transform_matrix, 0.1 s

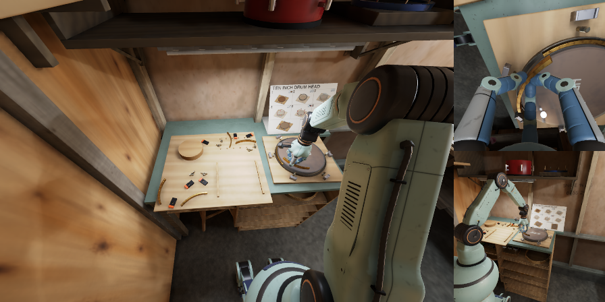R 462 -162 91, -1 1 -100, 77 -64 -2, 4, tips 0 -12 147, 6 6 144, -7 6 144. Base. Head -5 50. Camera 49 203 708, 64 -6 -77, -9 -100 0
matrix: 0.643 0.766 -0.010 0.462 0.766 -0.643 0.013 -0.162 0.003 -0.016 -1.000 0.091; gripper: 0.004; thumb: 0.000 -0.012 0.147; index: 0.006 0.006 0.144; middle: -0.007 0.006 0.144
base: 0.000 0.000 0.000
head: -0.088 0.872

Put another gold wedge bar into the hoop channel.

matrix: 0.660 0.751 -0.013 0.456 0.751 -0.660 0.005 -0.172 -0.005 -0.014 -1.000 0.088; gripper: 0.000; thumb: 0.000 -0.003 0.142; index: 0.001 0.000 0.140; middle: -0.001 0.000 0.140
head: -0.086 0.872
